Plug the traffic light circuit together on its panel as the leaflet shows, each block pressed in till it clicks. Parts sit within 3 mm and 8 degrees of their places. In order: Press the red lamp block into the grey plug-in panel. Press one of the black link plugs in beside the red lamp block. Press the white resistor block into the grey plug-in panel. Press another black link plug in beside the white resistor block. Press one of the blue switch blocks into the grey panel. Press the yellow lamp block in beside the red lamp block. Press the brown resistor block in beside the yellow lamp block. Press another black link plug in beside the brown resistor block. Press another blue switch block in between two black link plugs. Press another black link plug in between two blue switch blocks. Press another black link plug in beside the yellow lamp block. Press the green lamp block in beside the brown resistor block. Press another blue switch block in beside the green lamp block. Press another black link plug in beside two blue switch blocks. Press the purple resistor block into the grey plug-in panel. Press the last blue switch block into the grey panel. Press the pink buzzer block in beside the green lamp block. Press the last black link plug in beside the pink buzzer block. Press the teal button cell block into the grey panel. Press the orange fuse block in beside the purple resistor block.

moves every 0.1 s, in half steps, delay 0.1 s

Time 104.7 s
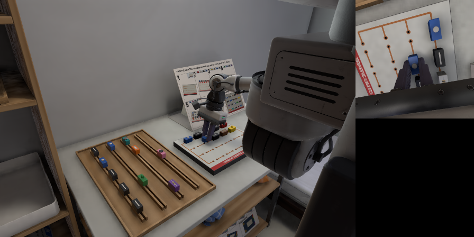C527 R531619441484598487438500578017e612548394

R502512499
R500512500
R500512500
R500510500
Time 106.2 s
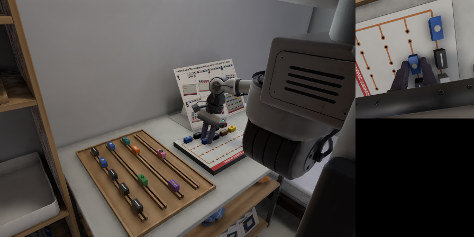C527 R531622441484598487438500578031e612550394

hold
R500496500
R500478500
R499456496
R488440487500496500500
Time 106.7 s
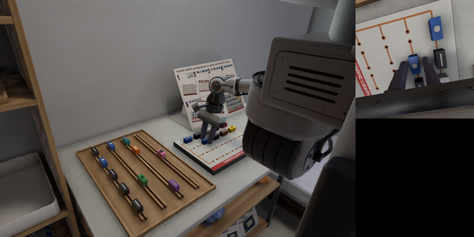C527 R531620441484598487438500578032e612549394

R474436474500488500500
R460450461500478500500
R452470453500470500500
R449486450500464500500
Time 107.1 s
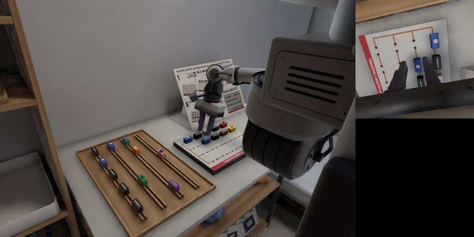C527 R526608436485598486432500573032e611543395

R449494450500462500500
R451496449500462500500
R451496449500464500500
R451496449498464501500
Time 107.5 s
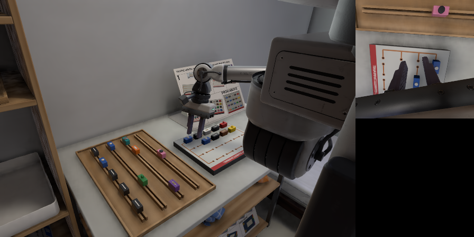C527 R516606426490598483415500553032e605542400

R451496451498462501500
R451498451500462500500
R451500451500464500500
R451500451500464500500
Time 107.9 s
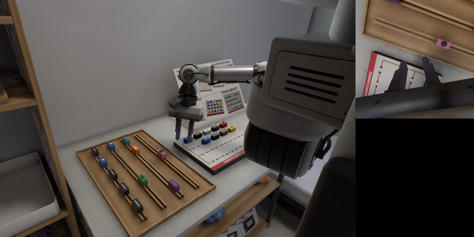C527 R506606416494598481404500529032e597542406

R451500451500464500500
R451502449500462500500
R451502451500462500500
R451504451498464501500
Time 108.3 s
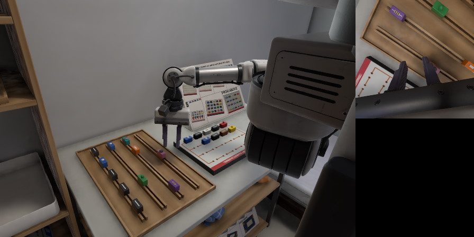C527 R496606405500598480400500503032e586542412

R451504451498464501500
R451506451500464500500
R451506451501464502500
R451508451501464502500
